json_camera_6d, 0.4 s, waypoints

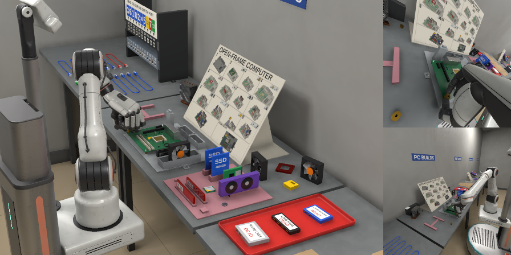R -259 22 2481, 0 90 43, 95 14 -30, 5, tips 25 46 155, 26 83 157, 9 62 102, -14 58 91, -30 57 81. Base. Camera 1888, 0 -91 -42
{"arm": {"position": [-0.259, 0.022, 2.481], "rotation": [0.325, -0.405, 0.854, 0.946, 0.137, -0.295], "gripper": 0.005, "thumb": [0.025, 0.046, 0.155], "index": [0.026, 0.083, 0.157], "middle": [0.009, 0.062, 0.102], "ring": [-0.014, 0.058, 0.091], "little": [-0.030, 0.057, 0.081]}, "base": [0.000, 0.000, 0.000]}

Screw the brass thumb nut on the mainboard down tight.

{"arm": {"position": [-0.259, 0.022, 2.481], "rotation": [0.326, -0.404, 0.855, 0.945, 0.138, -0.296], "gripper": 0.001, "thumb": [0.010, 0.049, 0.155], "index": [0.039, 0.080, 0.157], "middle": [0.009, 0.062, 0.101], "ring": [-0.014, 0.058, 0.090], "little": [-0.030, 0.058, 0.081]}, "base": [0.000, 0.000, 0.000]}
